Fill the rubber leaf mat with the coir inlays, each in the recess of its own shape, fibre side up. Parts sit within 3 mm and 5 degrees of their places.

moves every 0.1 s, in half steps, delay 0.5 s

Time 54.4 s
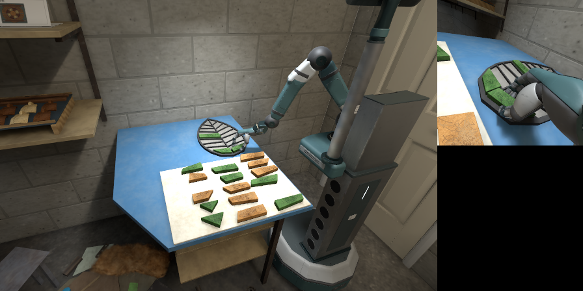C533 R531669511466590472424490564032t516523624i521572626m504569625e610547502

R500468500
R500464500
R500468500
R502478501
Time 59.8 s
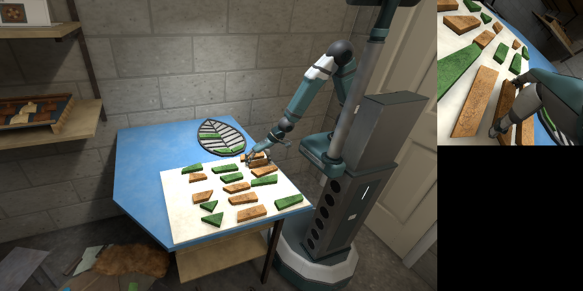C533 R555670477500600500401500490096t515487623i521606624m504604625e624538487

R505498391499472502500
R509500396499474502500
R511500418499480502500
R511500442497488501500
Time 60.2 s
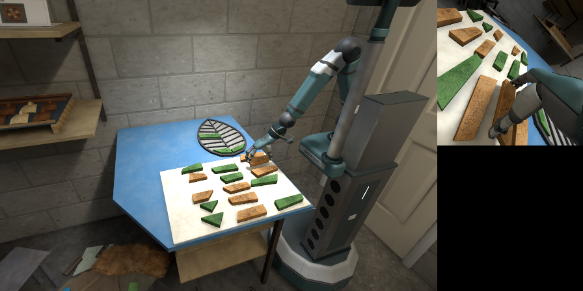C533 R554661470500600500401500484096t515486622i521605625m504604625e631535485

R507500469498494499500t499511502i500493502m500499500
hold
hold
hold
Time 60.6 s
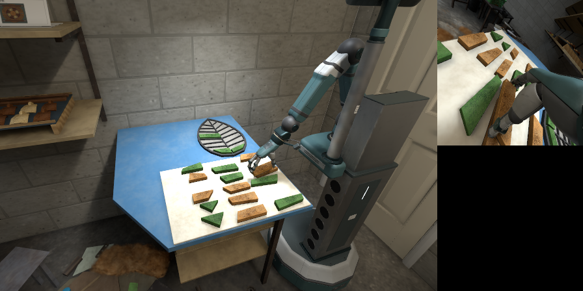C533 R555660450499600501406499466096t516487623i521605624m504604625e629536479

hold
Rt500508502i499490503m500497501
B503500500
B510500500
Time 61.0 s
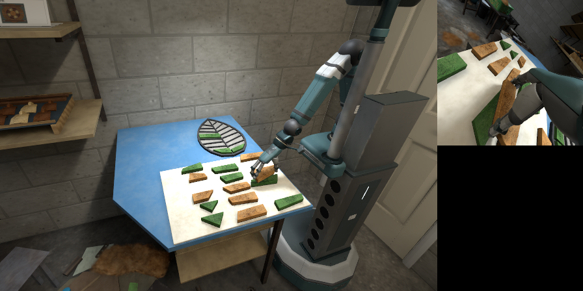C533 R556661444499600500408500462096t515488623i521606624m504605625e629536478

B522500500
B534500500
B545500500
B553500499
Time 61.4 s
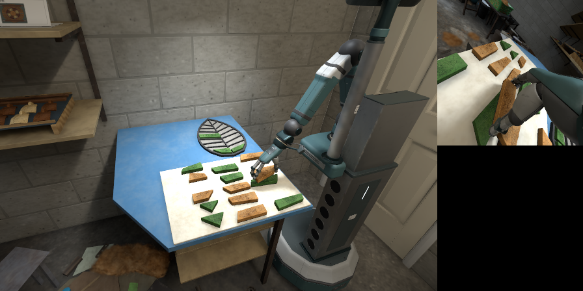C533 R557661444499600500408500462096t515488623i521606624m504605626e629536478

B559500499
R500498500 B565500499
B568500499
B569500499
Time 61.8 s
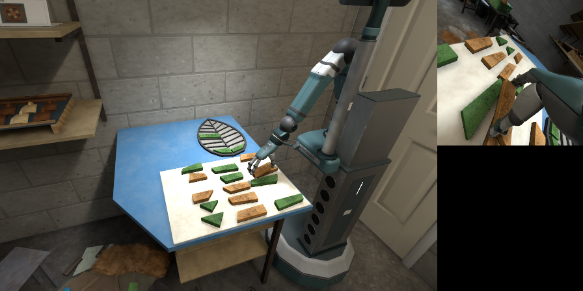C533 R552661457499600500408500462096t515487622i521605624m504604626e625536490

B567500499
B563500500
B558500500
B550500500
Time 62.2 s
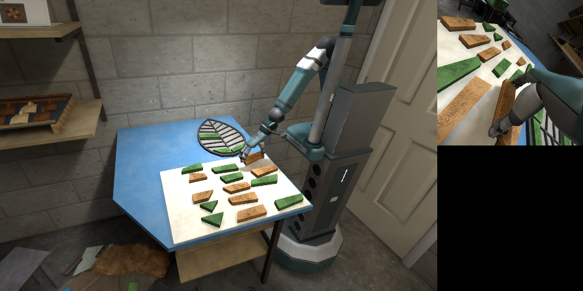C533 R544660482499600500407499462096t515487622i521605624m504604626e617536516

Rt501511503i500493502m500499500 B541500499
B530500499
B519500500
hold
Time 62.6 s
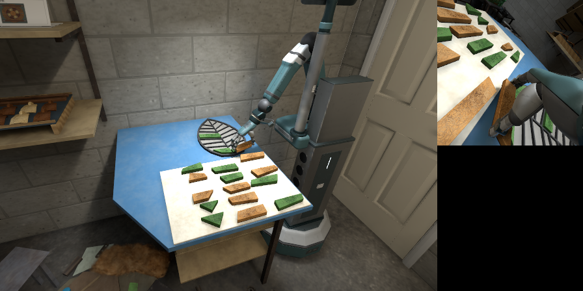C533 R535660507500600500407499462096t515487622i521605624m504604626e608536541

hold
hold
hold
hold
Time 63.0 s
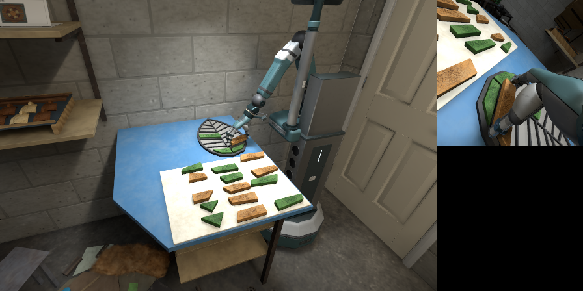C533 R531660521500600500407499462096t515488623i521606624m504605626e604536554

hold
R500500500
R499508504
R500516507502500501500
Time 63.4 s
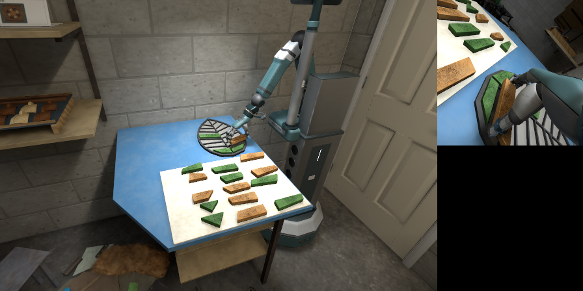C533 R531660521499600500407499462096t515488623i522606624m504605626e604536554

R500518507
R500516507
hold
hold
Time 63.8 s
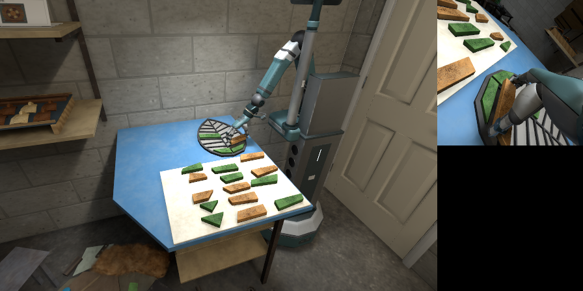C533 R531661521499600500407499462096t515488623i522606624m504605626e604536554

Ri499491503
hold
hold
R500508500502498501500
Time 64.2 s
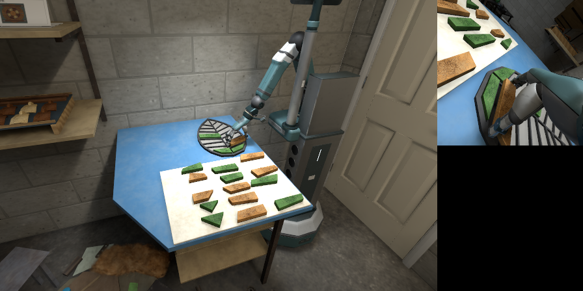C533 R531664522499600501407499462096t515488623i522606624m504605626e601538554

R500516500
R500520500
R500520500499500502500
R500518500
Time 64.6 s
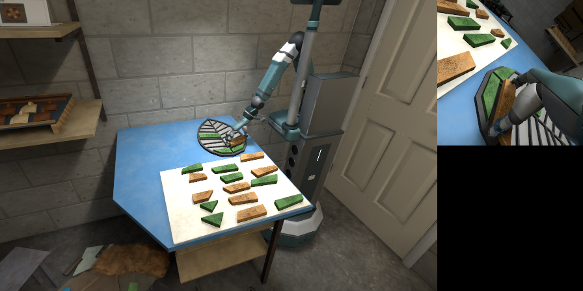C533 R531664522499600501407499462096t515487623i521606624m504605626e601538554

R500516500t501508502i500494502m500499500
Rt500503501i500498501
Rt500499500i500501500m500501500
R502500501t500497499i500503498m500504499
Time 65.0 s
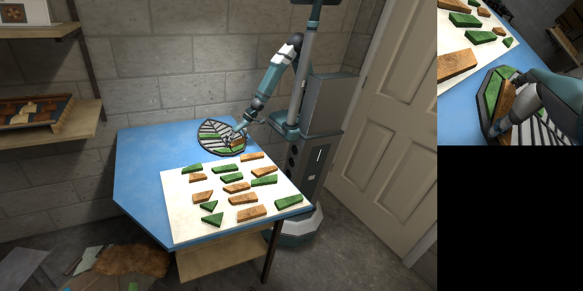C533 R531668522498600501408499462096t515487623i521606624m504605626e598539552

Rt500496498i500505497m500506497
Rt500494497i500508495m500506497
Rt500497498i500504498m500503498
Ri499500500
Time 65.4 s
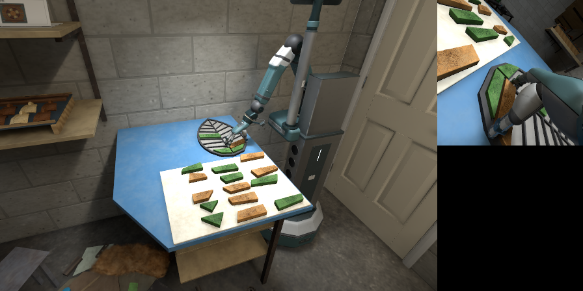C533 R531670522498600501408498462096t515486622i521606624m504605626e596540552

Rt500501500i500498501
Rt500501500i500498501
R500496500t500502500
R500484500
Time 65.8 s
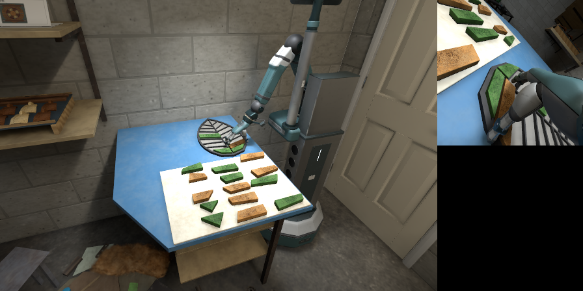C533 R531670522498600501408498462096t515480619i522613620m504611623e596540552

R500470500
R500464500
R500466500
R500480500
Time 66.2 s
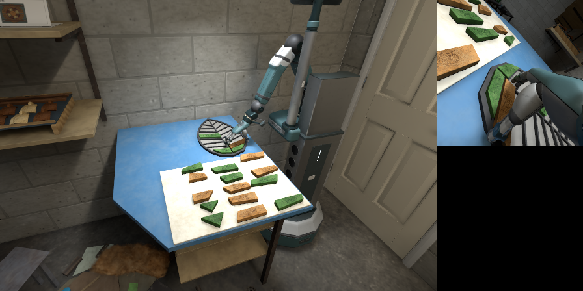C533 R531670522498600501408498462096t515481620i521611621m504611622e596540552

hold
hold
hold
B497500500
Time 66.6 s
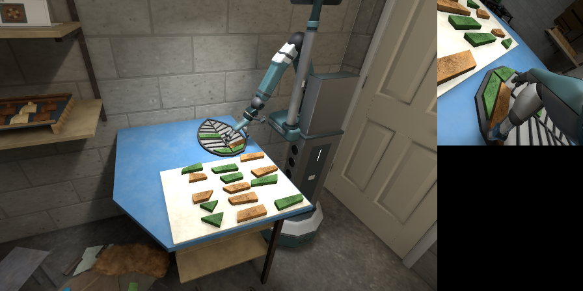C533 R531663522498600501408498462096t515483620i521611621m504611622e602537554

B487500500
B473500500
B459500500
B449500501
B441500501
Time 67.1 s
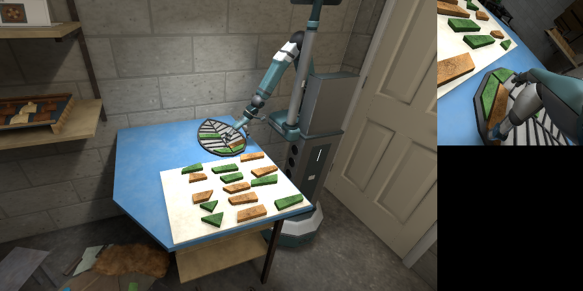C533 R531663522498600501408498462096t515483620i521611621m504611622e603537554

B437500501
B436500501
B439500501
B446500500
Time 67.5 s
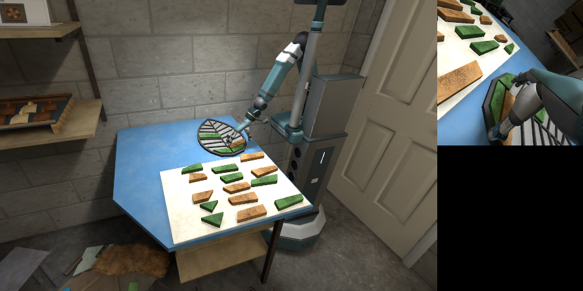C533 R535663510498600501408498462096t515483620i521611621m504611622e607537539

B455500500
B467500500
B481500500
hold
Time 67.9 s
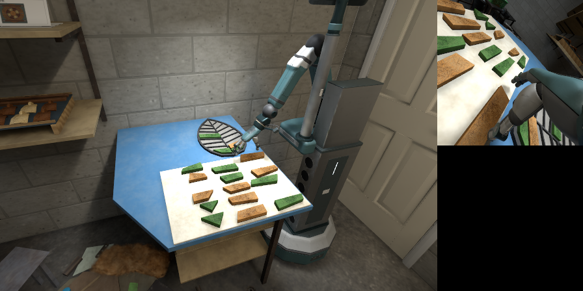C533 R543663485498600501408498461096t515483620i521611621m504611622e616537514

hold
hold
hold
R501498498
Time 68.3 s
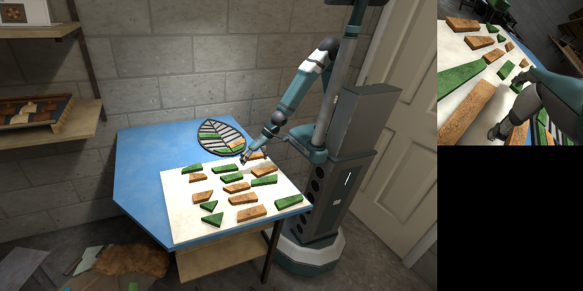C533 R549663468498600501408498461096t515483620i521611621m504611622e620537500

hold
hold
hold
R515502493502494501500t500493497i500512492m500512492
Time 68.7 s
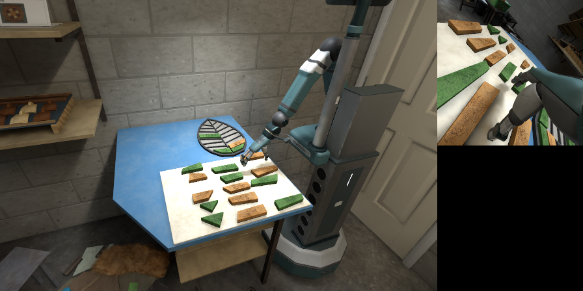C533 R549663468498600501408498461096t515483620i521611621m504611622e620537500

R532506486504486501500t503485491i500514490m500514490
R552510478506480502500t500487492i500512491m500512492
R560512476508478503500t499493494m500506496
R554510479506480502500t498498497
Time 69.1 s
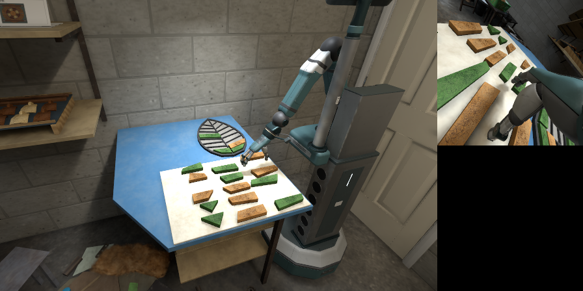C533 R549662468498600501408498461096t515483620i521611621m504611622e620537500

R537506485504486501500
R520504492503492499500
R508500496
hold
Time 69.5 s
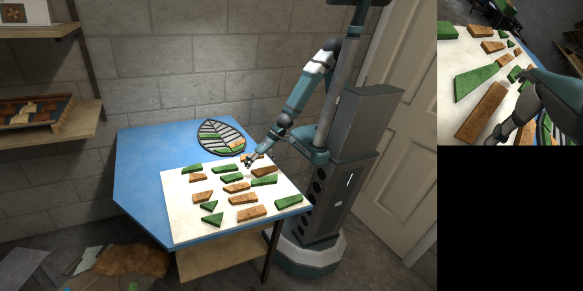C533 R558664465496600505413499450096t516469612i521624611m504625613e623536499

hold
R501508498
R501518498
R500526500
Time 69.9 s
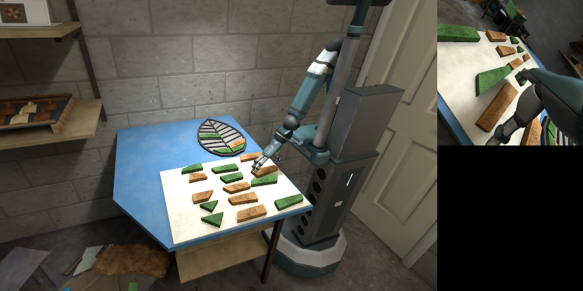C533 R563665463495600507417500444096t515468610i521625611m504626612e625535499

R498528499
R500524500
R501518498
hold
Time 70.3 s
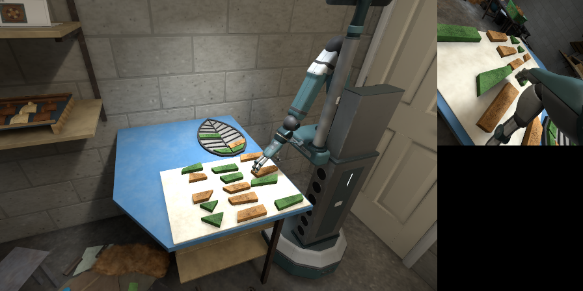C533 R563667463495600507417500444096t515468610i521625611m504626612e624536498

R500502500
hold
Rt500507506i500489509m500488509
Rt500512508
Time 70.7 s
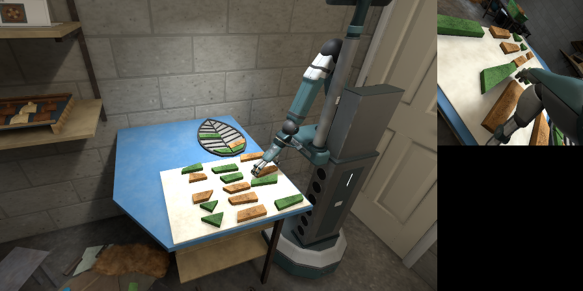C533 R563672463495600507417500444096t515468610i521625611m504626612e619538495

Ri500487509m500487509
Rt500504503i500495502m500499500
Rt500498498i500494502m500499499
Rt500502500i500492503m500498499
Rt500505501i500492503m500496500
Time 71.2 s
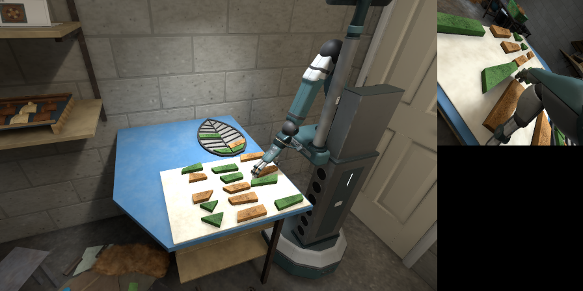C533 R563672462495600507417500444096t515471614i521621616m504620617e619539495

hold
Rt499506503i500490505m500495502
Ri500489505m500494503
hold
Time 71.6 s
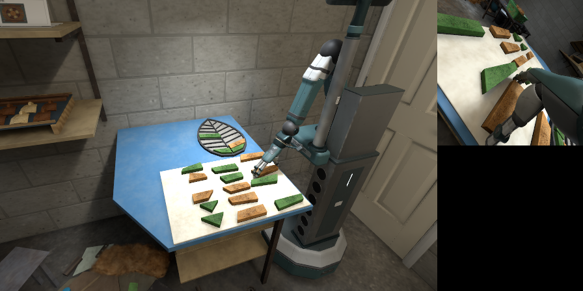C533 R563672462495600506417499444096t515472615i521617618m504617619e619539495

hold
R500482500
R497464501501502498500
R480454501500504500500
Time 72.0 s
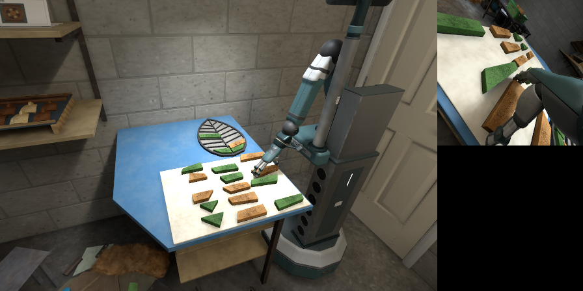C533 R563672462495600506417499444096t516476616i521618618m504616619e619539495

R457458502500506500500
R429472504500510500500
R408486509500512500500
R398496517500514500500
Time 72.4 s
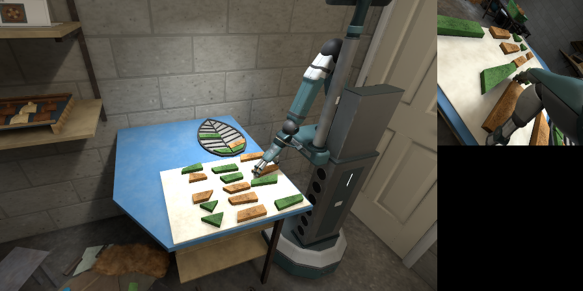C533 R563668462495600506417500444096t515476616i522617618m504616620e622537497

R396498523499514502500
R397498529501514503500
R400500532501514503500
R404500536501514503500
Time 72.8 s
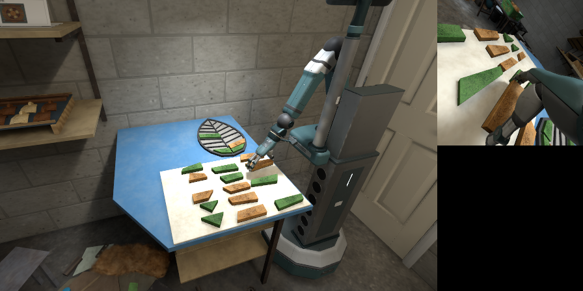C533 R550662463496600506414500450096t515476616i522617618m504616620e620537498

R416500537501512503500
R437500532501510503500
R457502524499506502500
R478500514499504502500
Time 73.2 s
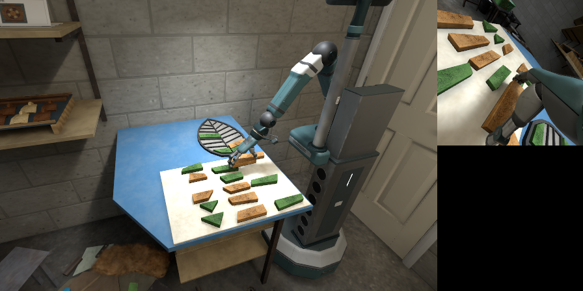C533 R528662468497600507409500459096t515476616i522617618m504616620e609543498

hold
hold
hold
B501500500
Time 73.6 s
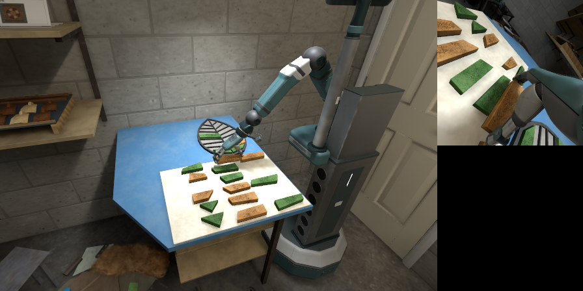C533 R514662474496600507406499465096t515476616i522617618m504616620e602547500

B507500500
B518500500
B531500500
B544500500
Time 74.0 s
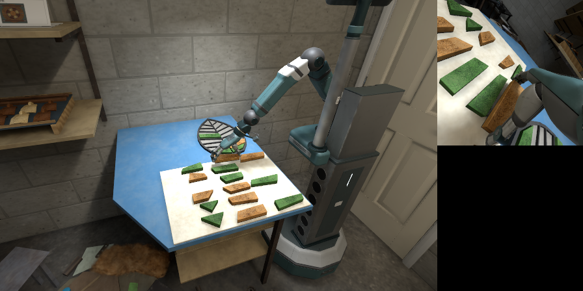C533 R513662475496600506406498466096t515476616i522617618m504616620e602548500

B554500500
B561500500
B564500500
B565500500
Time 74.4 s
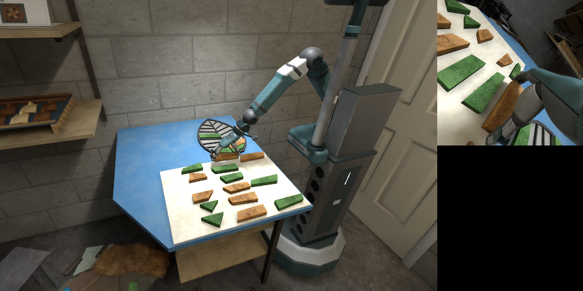C533 R511662481496600507406498466096t515476616i522617618m504616620e600548506

B564500501
B559500501
B551500500
B541500500
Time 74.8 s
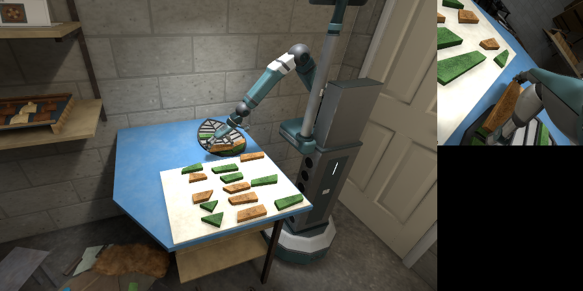C533 R503662504496600506406498466096t515476616i522617618m504616620e592548530

B529500500
B516500500
hold
hold
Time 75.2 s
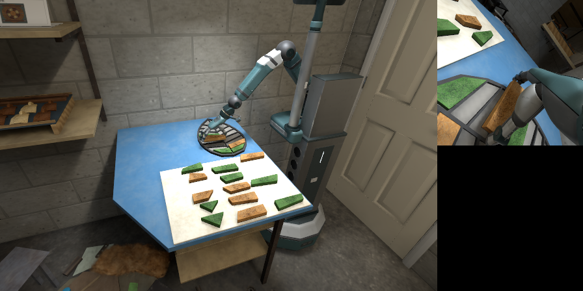C533 R495662528496600506406498466096t515476616i522617618m504616620e584548553

hold
Rt498505502i499489504m501495501
hold
hold
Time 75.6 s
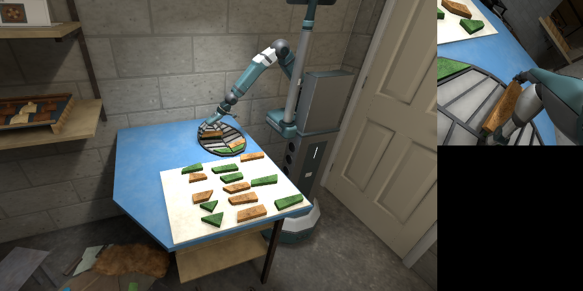C533 R493662536496600506406498466096t515476616i522617618m504616620e581548561

R503508495
R506516492499500502500
R507518490
R506514492499500502500
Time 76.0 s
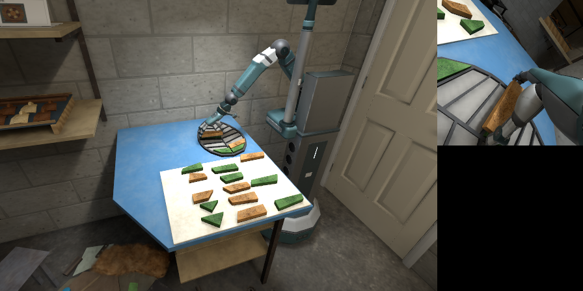C533 R493662535496600506406498466096t515476616i522617618m505616620e581548561

R503508495t500505501
R502504497500500500500
hold
R500498500
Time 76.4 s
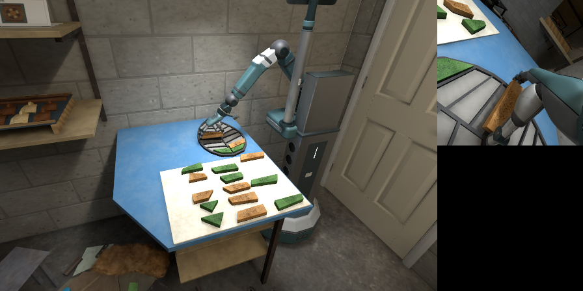C533 R494665534495600506406498466096t515476617i522617618m505616620e580549560

hold
hold
Rt498503501i499488505
hold
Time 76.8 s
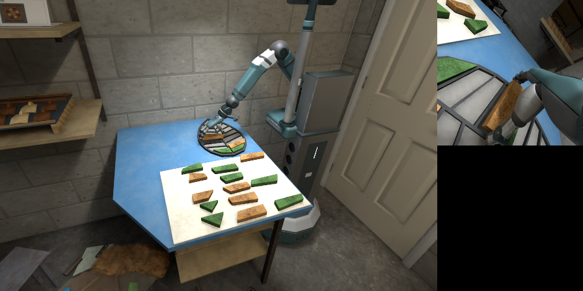C533 R494666533495600505406497466096t516477617i522618617m505617620e580549559

R500502500
R502508501
R501514503
R501518503
R500518500
R500516500
R500514500t497503501i500491504m500495501
R500508500t499501500i500497501m500498500
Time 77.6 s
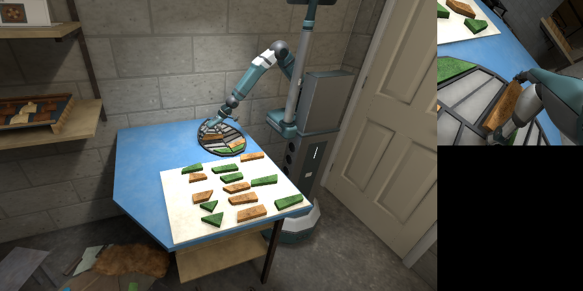C533 R494667533495600505406497466096t516477617i522618618m505617620e579550559

Rt500499499i500501499m500501499
Rt501496498i500503498m500503498
R502500501t499495497i500504497m500504497
hold
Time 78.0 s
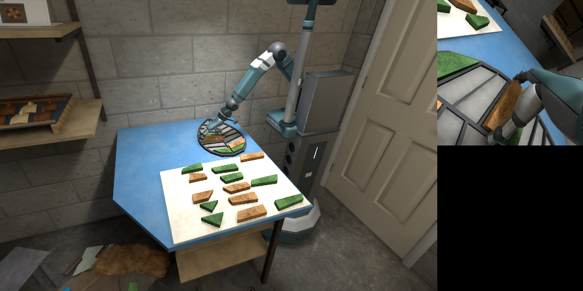C533 R494671533495600505406497466096t516477617i522618618m505617620e577552559

Rt500499499m500503497
Ri499500500m500501499
R500496500t501499499i499499500
R500482500i500498500m500499500
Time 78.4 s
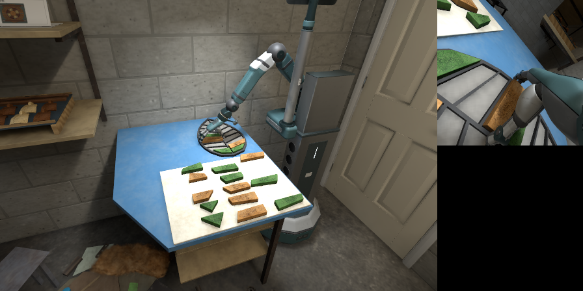C533 R494672533495600505406497466096t516475615i522621615m505620618e577552559

R500468500i500499500
R500464500t502499500
R500468500
R500480500i500499501
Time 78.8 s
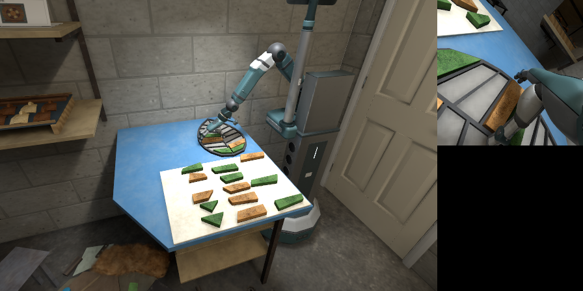C533 R494672534495600505406497466096t515474614i521623614m505623615e577552559

hold
hold
hold
B498500500
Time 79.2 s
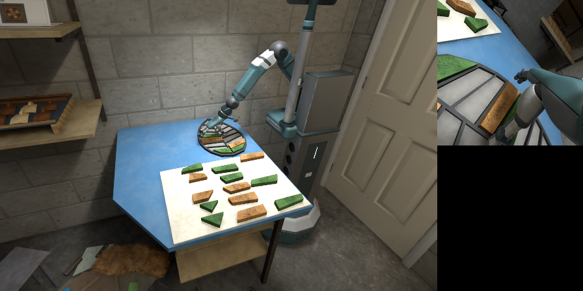C533 R494666533495600505406497466096t514473614i521622614m505622615e580549559

B494500500
B488500500
B481500500
B473500500
B467500500
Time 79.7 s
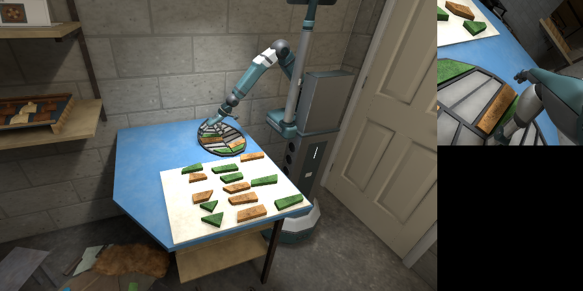C533 R494664533495600505406497466096t515472614i521621615m505622615e581548560

B461500500
B455500500
B449500500
B445500500
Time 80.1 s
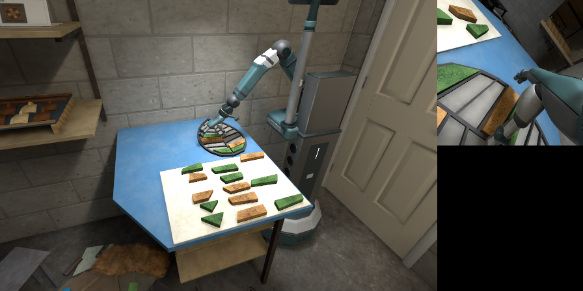C533 R496664528495600505406497466096t515472614i521621615m505622615e583548553

B441500500
B436500499
B432500499
B430500500
